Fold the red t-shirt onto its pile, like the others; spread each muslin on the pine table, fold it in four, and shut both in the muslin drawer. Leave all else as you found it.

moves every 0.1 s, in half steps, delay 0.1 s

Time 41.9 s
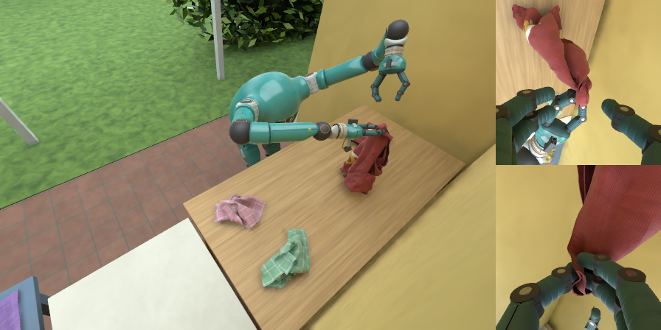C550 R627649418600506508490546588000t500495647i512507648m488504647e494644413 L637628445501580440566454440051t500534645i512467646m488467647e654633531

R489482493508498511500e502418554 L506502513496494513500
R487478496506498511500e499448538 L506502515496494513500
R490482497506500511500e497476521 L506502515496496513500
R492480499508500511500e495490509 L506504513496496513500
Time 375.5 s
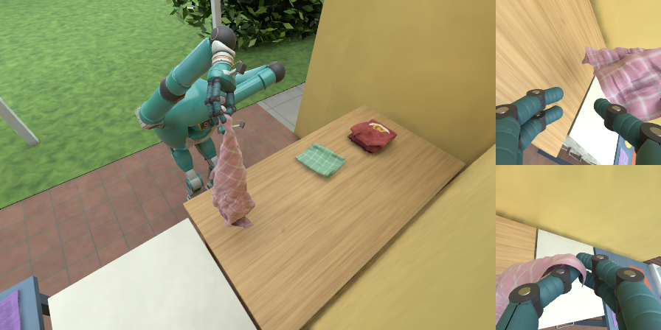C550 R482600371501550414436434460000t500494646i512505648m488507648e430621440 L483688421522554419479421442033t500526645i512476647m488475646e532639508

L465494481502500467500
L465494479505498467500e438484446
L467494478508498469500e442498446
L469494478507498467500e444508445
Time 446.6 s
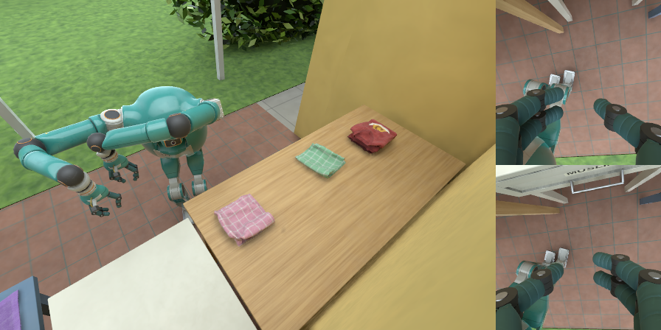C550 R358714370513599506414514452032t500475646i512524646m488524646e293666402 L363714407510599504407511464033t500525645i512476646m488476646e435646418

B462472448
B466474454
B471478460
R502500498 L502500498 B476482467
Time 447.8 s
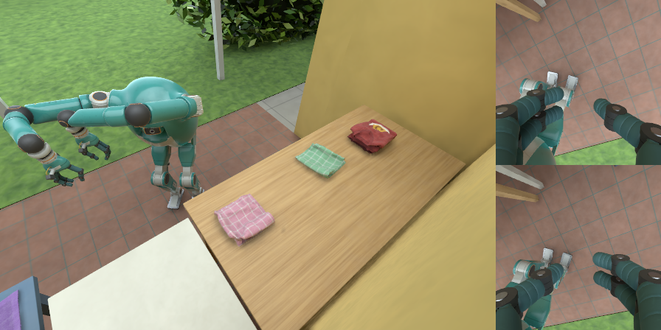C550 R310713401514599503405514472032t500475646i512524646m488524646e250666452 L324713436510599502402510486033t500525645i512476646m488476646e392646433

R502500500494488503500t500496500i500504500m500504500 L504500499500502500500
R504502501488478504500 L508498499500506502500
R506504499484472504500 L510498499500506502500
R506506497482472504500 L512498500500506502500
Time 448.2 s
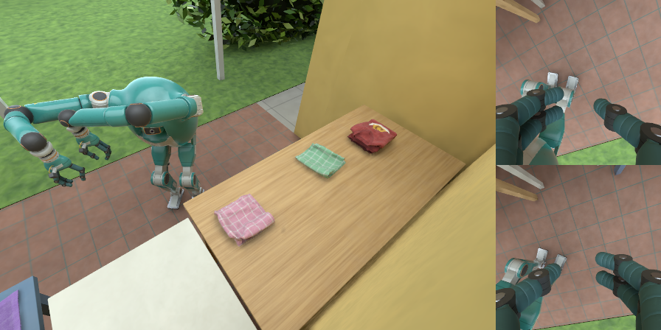C550 R311714401512599498409510461038t500472646i512527646m488527646e250666453 L325713436510600501401510488033t500525645i512476646m488476646e393646432

R507506495482472504500 L516498498500506502500
R509508495485472506500 L520498497500506502500
R513510492485472506500 L522500497500506502500
R515512490484470504500 L522498495500506502500
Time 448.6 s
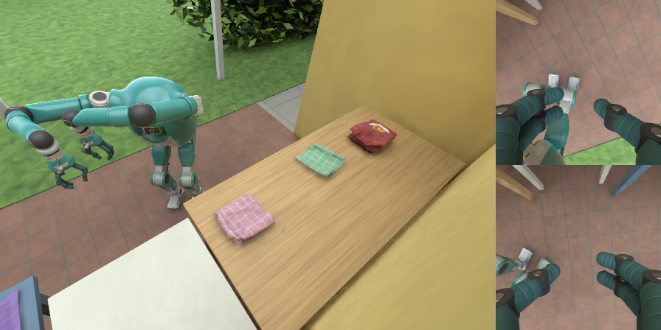C550 R313715400510599488419501441039t500471646i512528646m488528646e249667453 L329713436508600501401508493033t500525645i512476646m488476646e397645431

R515512490484470504500 L523498495500506502500
R514514488484472504500 L527498494500506502500
R516516486484472504500 L529498494500506502500
R516518484482472504500 L529498494500506502500
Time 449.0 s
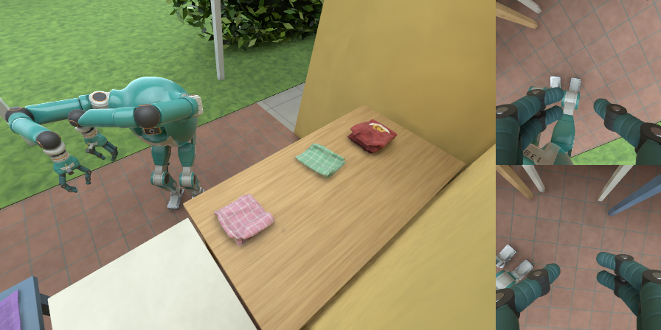C550 R315718398510597480432492427039t500471646i512528646m488528646e249669453 L333712435507600501400507497033t500525645i512476646m488476646e403644428

R518518483482472504500 L531498494500506502500
R520518483484472504500e505504493 L533498493500506502500
R522520483485472506500 L535498493500506502500
R520520481485472506500 L537498493500506502500
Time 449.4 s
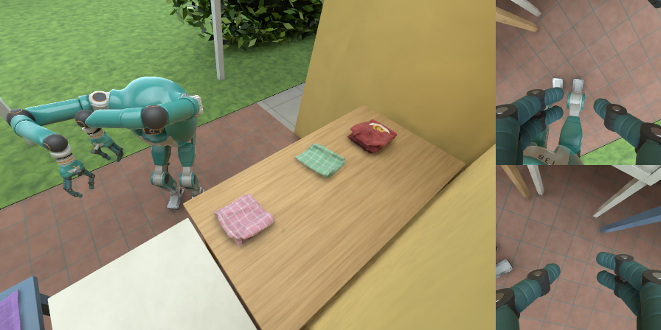C550 R320722394513594470452479415039t500471646i512528646m488528646e249671452 L341712434505600501400505502033t500525645i512476646m488476646e411644426

R519522479484472504500 L537498493500506502500
R521524479484472504500 L537498493500506502500
R523524479482472504500 L539498492500506502500
R523524477482472504500 L541498490500506502500e544496498
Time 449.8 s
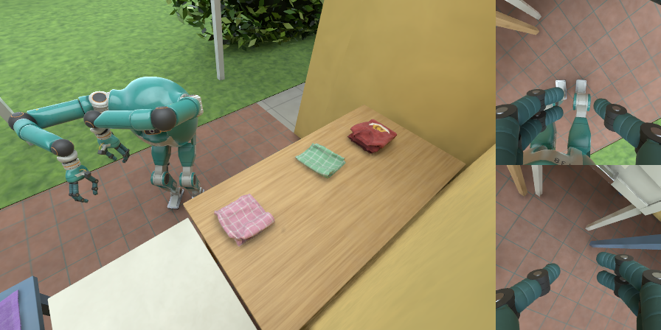C550 R325727389517591462471467410039t500471646i512528646m488528646e250673450 L349712432503600500400503506033t500525645i512476646m488476646e420644425

R523524477484472504500 L543498490500508502500e544494500
R523524477484472504500 L543498492
R523526475482472504500 L543498492500506502500
R525526474482472504500 L543498490498506502500
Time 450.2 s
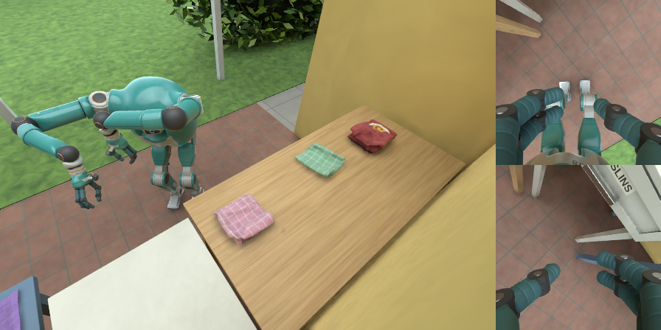C550 R330731385522587456489457410039t500471646i512528646m488528646e252677448 L357711431501600500401501510033t500525645i512476646m488476646e430643424

R527526474484472504500 L543498490498506502500
R525526474482472504500 L545498492500508500500
R526528472478476503500 L547498489502510500500
R530532468476478499500 L551498489500510500500
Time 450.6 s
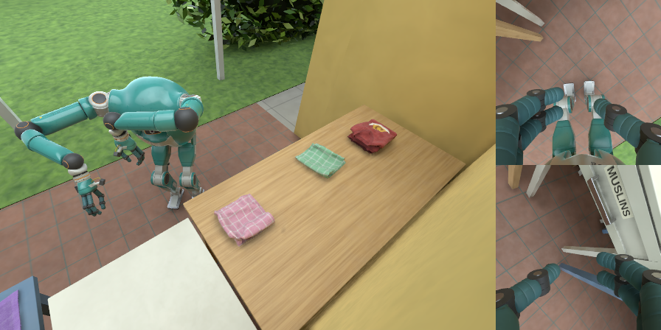C550 R336738378530581450512444418039t500471646i512528646m488528646e254682445 L368711429500600500401500517033t500525645i512476646m488476646e441644425

R533536463473480498500 L555498488500512500500
R535538461473480498500 L561498485500512500500e561506516
R540542456473480498500 L565498485500512498500e563504519
R542544452473480498500 L568496484500512498500e566508523
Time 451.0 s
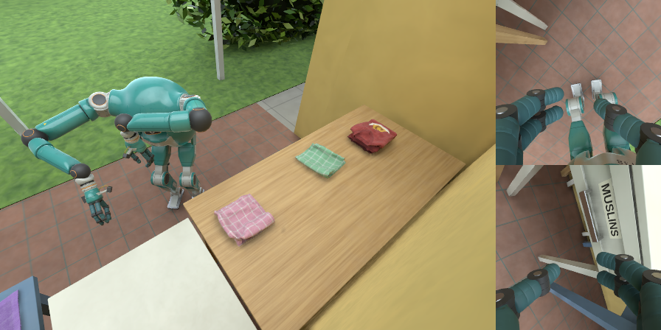C550 R344746370540570441522430433039t500471646i512528646m488528646e256691443 L381710426499600500403499525033t500525645i512476646m488476646e453646427

R543546450473480498500 L570498484500512500500e568512527
R545550449474480500500 L574498482500512500500e569514531
R547548447474480500500 L576498481500512500500e567514535
R543546450475482497500 L570498484500510500500
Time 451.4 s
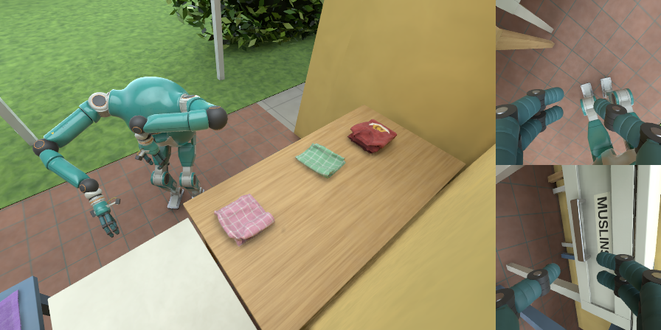C550 R354755359551557435530418452039t500471646i512528646m488528646e264702439 L396710423500600500406500534033t500525645i512476646m488476646e468648433

R526528468484490498500 L543498490500506498500
hold
L500500500
hold
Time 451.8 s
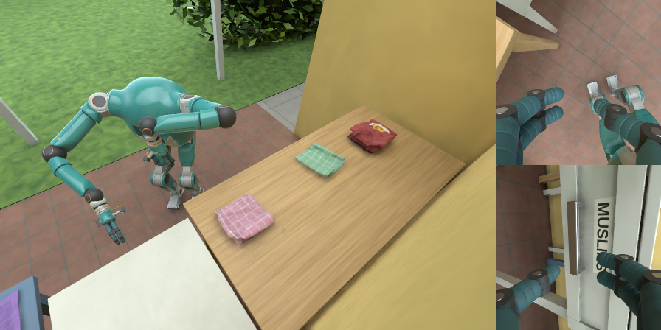C550 R359760354556550434532413462039t500471646i512528646m488528646e270710437 L404710422500600500407500537033t500525645i512476646m488476646e477650438

R502500500
hold
R505508495
R514518486498498498500
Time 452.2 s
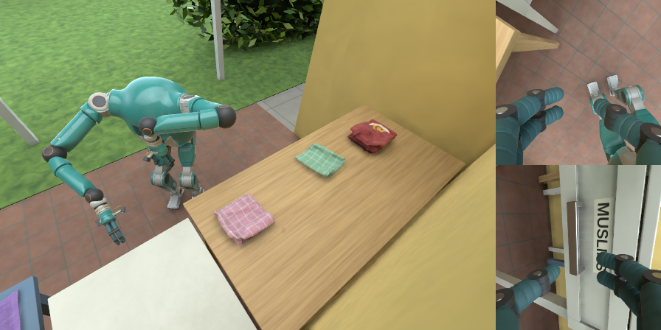C550 R359760353556550434532413462039t500471646i512528646m488528646e270710437 L404710422500600500407500537033t500525645i512476646m488476646e477650438

R521528479495498497500e530536498
R521532475495500497500e534540497
R521532477e536536497
R523530477497500496500e538536499
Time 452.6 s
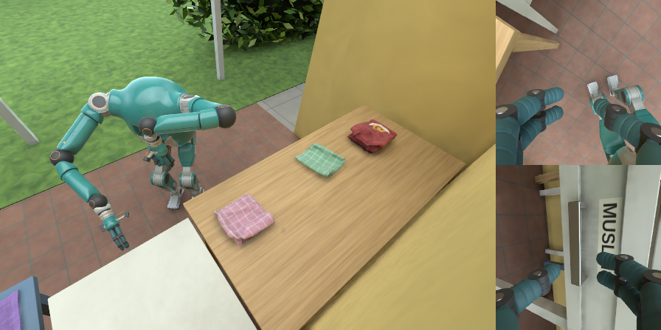C550 R363765349557547433531412464039t500471646i512528646m488528646e276716436 L404710422500600500407500537033t500525645i512476646m488476646e477650438

R523530477495500497500
R523530477495500497500
R518524481
hold
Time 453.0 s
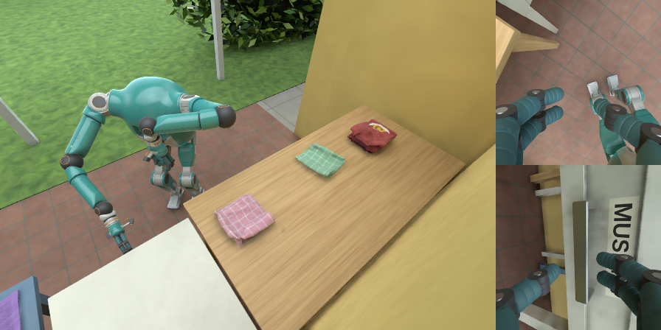C550 R369773344559544432529410466039t500471646i512528646m488528646e285722435 L404710422500600500407500537033t500525645i512476646m488476646e477650438

hold
hold
R505504495
R511506488498502500500
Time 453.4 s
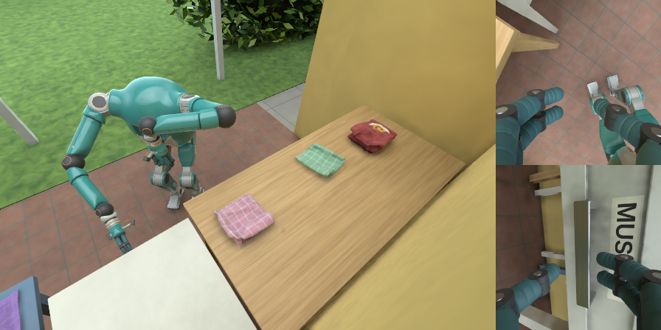C550 R369773343558544432528410466039t500471646i512528646m488528646e287723435 L404710422500600500407500537033t500525645i512476646m488476646e477650438

R514506488
R512508488
R512506488
R511506488
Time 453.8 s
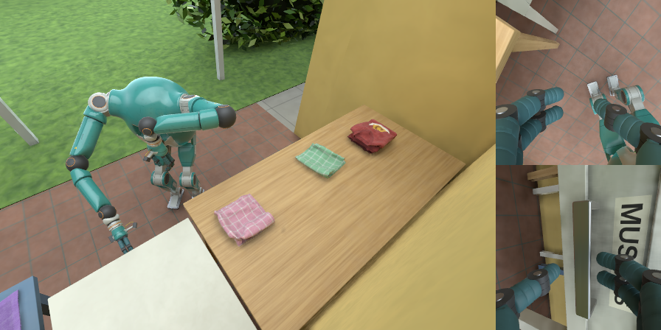C550 R372775341558543431528410467039t500471646i512528646m488528646e291724434 L404710422500600500407500537033t500525645i512476646m488476646e477650438

R507504493
hold
hold
R500500500
hold
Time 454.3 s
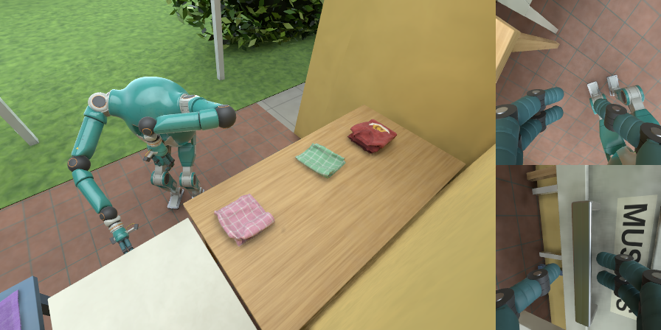C550 R374776339558544431528410467039t500471646i512528646m488528646e294723433 L404710422500600500407500537033t500525645i512476646m488476646e477650438

hold
R502500500
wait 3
Rt500505500i500495500m500496500
hold
Rt500505500i500495500m500496500
Rt500505500i500495500m500496500
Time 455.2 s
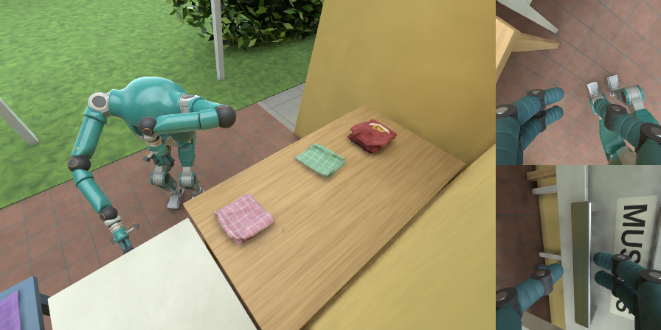C550 R374776339558544431528410467032t500475646i512524646m488525646e294723433 L404710422500600500407500537033t500525645i512476646m488476646e477650438

Rt500505500i500495500m500496500
Rt500505500i500495500m500496500
Rt500505500i500495500m500496500
Rt500505500i500495500m500496500
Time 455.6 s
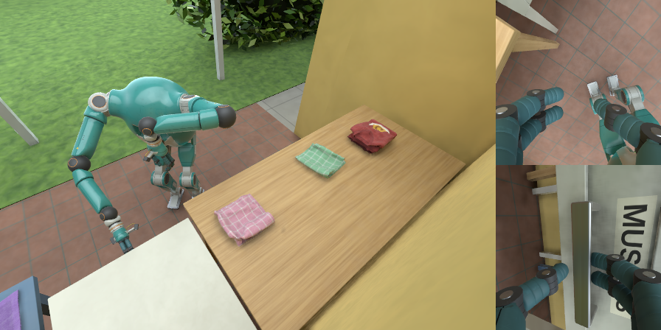C550 R374776339558544431528410467021t500481646i512518647m488521646e294723433 L404710422500600500407500537033t500525645i512476646m488476646e477650438

Rt500505500i500499500m500496500
Rt500505500i500501500m500496500
Rt500505500m500496501
Rt500500499m500496501
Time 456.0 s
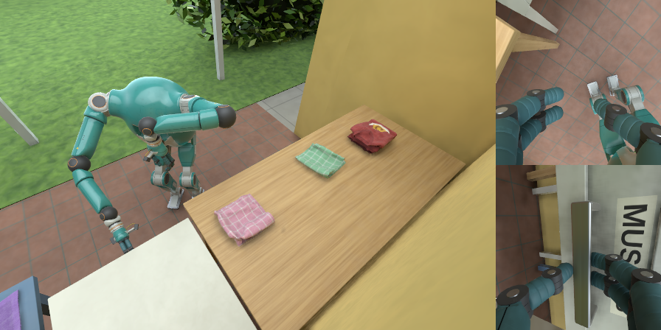C550 R374776339558544431528410467014t500486646i512518647m488516647e294723433 L404710422500600500407500537033t500525645i512476646m488476646e477650438

Rt500506497i500493498m500496498
Rt500518491i500484494m500487494
Rt500528484i500477490m500479489
Rt500530482i500477489m500478489
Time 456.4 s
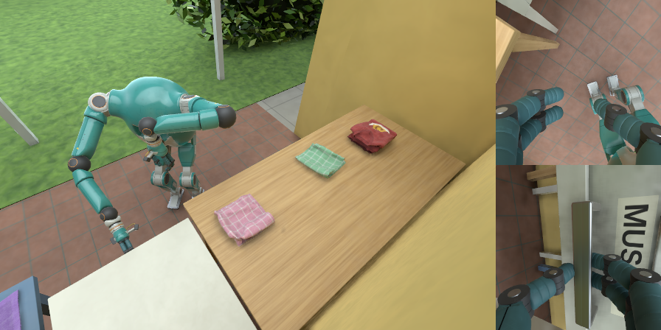C550 R374776339558544431528410467007t500489645i512515646m488513646e294723433 L404710421500600500407500537033t500525645i512476646m488476646e477650438

Ri500478490m500479490
hold
Rm500483492
hold
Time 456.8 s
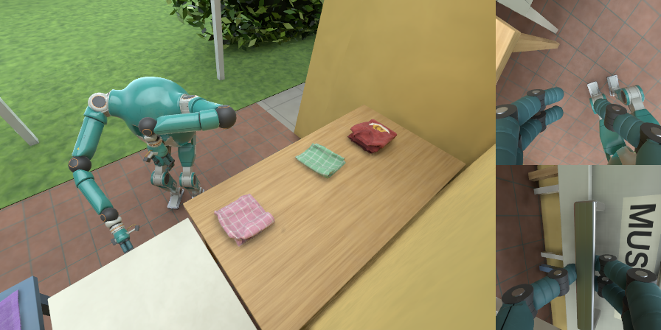C550 R374777339557545431529411466000t500494643i512510644m488508644e296723432 L404710421500600500407500537033t500525645i512476646m488476646e477650438

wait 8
R493488509
R488490514
R484490518
R483490523
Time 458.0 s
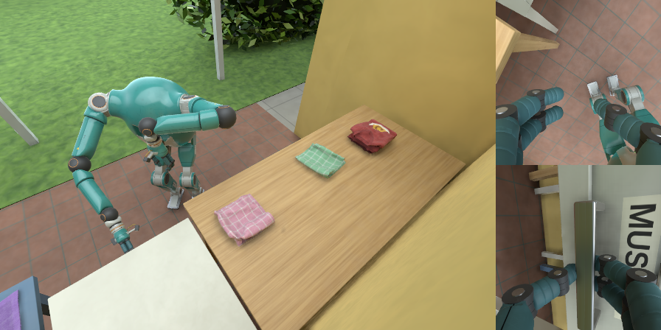C550 R374777339557545431529411466000t500494643i512510644m488508644e295723432 L404710421500600500407500537033t500525645i512476646m488476646e477650438

R481490525
R483490523
R484486518t500524485i500483492m500485493
R488486516498500498500
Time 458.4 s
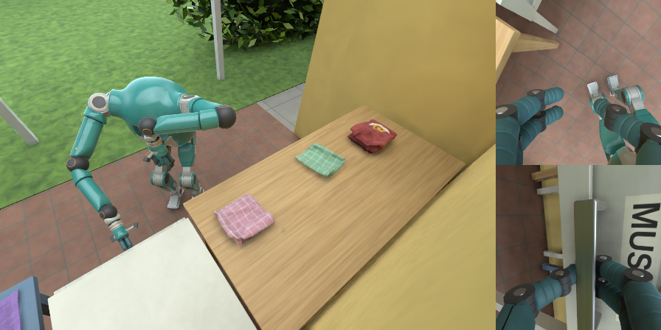C550 R371778343557545431529411466000t500496642i512504642m488503642e290725435 L404710421500600500407500537033t500525645i512476646m488476646e476650438

R488486514
R488486516t500524484i500486493m500487493
R488486516
R488486516
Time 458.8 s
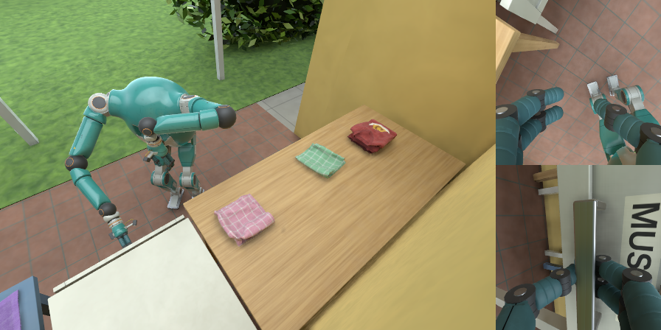C550 R369778346557545431529411465000t500496642i512504642m488503642e286727437 L404710421500600500407500537033t500525645i512476646m488476646e477650438

R488486516
R488486516
R488486516
R488486516
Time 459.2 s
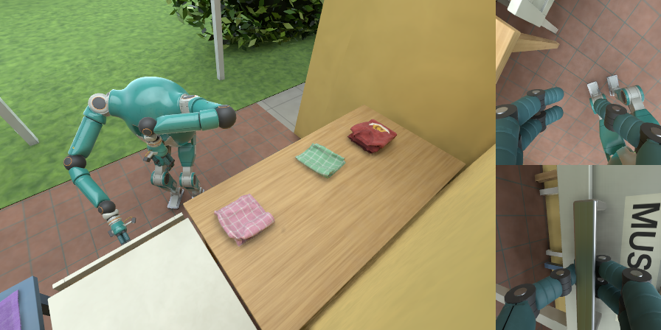C550 R367778349557545431529411465000t500497642i512504642m488503642e283728440 L404710421500600500407500537033t500525645i512476646m488476646e477650438

R489486512
Ri500486493
hold
R498486500
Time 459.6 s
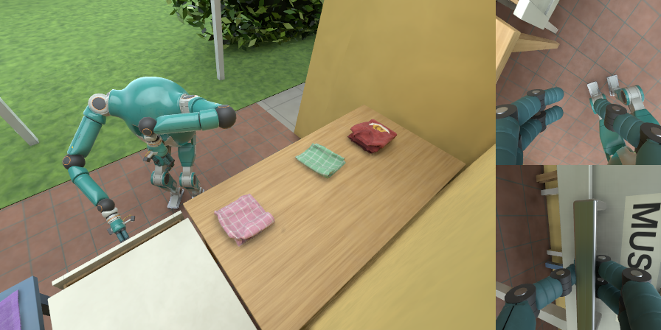C550 R365778351557545431529411465000t500497642i512503642m488503642e280729441 L404710421500600500407500537033t500525645i512476646m488476646e477650438

hold
R493486507i500486493
R486486518
R480486527
R476488532
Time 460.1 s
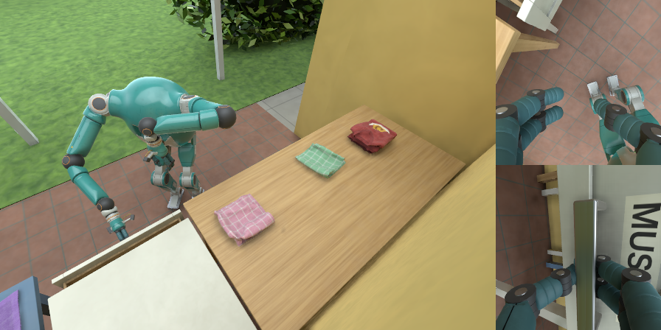C550 R364778354557545431529411465000t500497642i512504642m488503642e279730443 L404710421500600500407500537033t500525645i512476646m488476646e477650438

R476488532
R478488529
R478488529
R476488530t500523485
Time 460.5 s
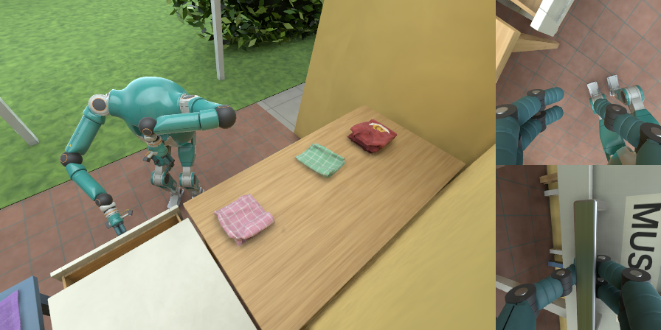C550 R359778360557545431529411465000t500497642i512504642m488503642e273731448 L404710421500600500407500537033t500525645i512476646m488476646e477650438

R476488532
R476488532
R478488529m500486493
R478488529i500485493
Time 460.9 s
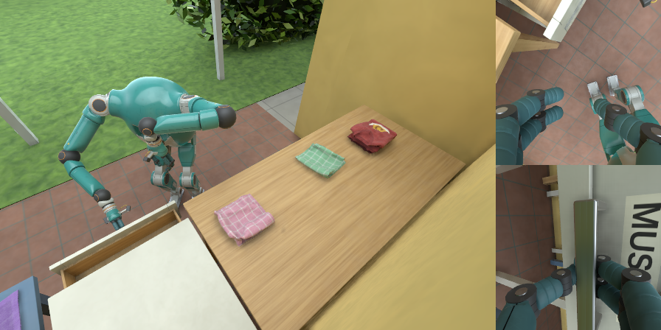C550 R355778366557545431529411465000t500497642i512504642m488503642e267732453 L404710421500600500407500537033t500525645i512476646m488476646e477650438

R478488529
R476490532
R476490532t500524484i500485492
R476490532
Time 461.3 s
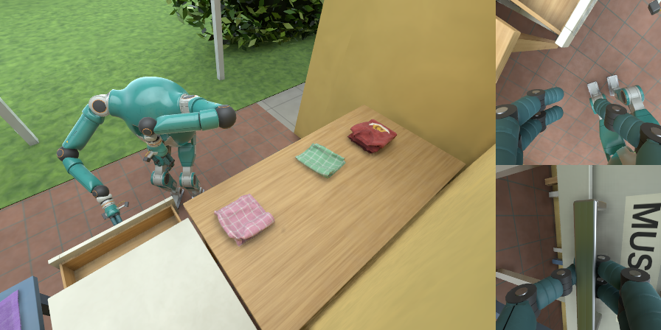C550 R350778372557545431529411465000t500497642i512503643m488502642e262733458 L404710421500600500407500537033t500525645i512476646m488476646e477650438

R478490529
R478490529
R476490532
R476490532
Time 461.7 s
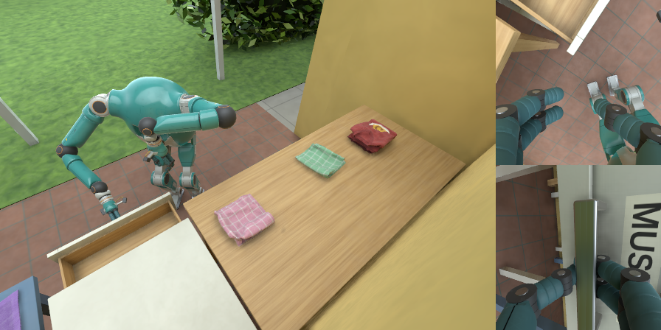C550 R346778378557545431529411465000t500498642i512503643m488503642e258734465 L404710421500600500407500537033t500525645i512476646m488476646e477650438

R481490525
hold
hold
hold
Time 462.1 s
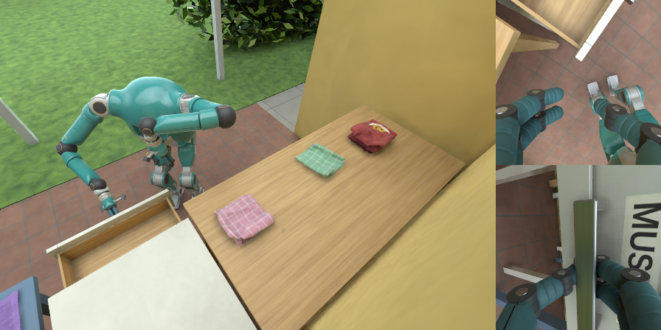C550 R343778381557545431529411466000t500498642i512503643m488503642e255734470 L404710421500600500407500537033t500525645i512476646m488476646e477650438

R496490503
R493490507
R491490511
R489490512
R491490511
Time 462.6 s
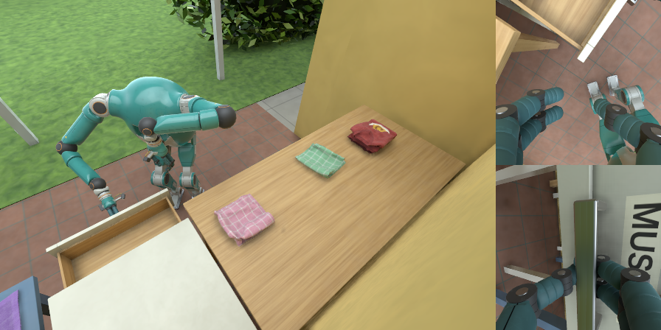C550 R342778383557545431529411466000t500498642i512503643m488503642e254734471 L404710421500600500407500537033t500525645i512476646m488476646e477650438

R491490511
R489490512
R489490512
R491490511
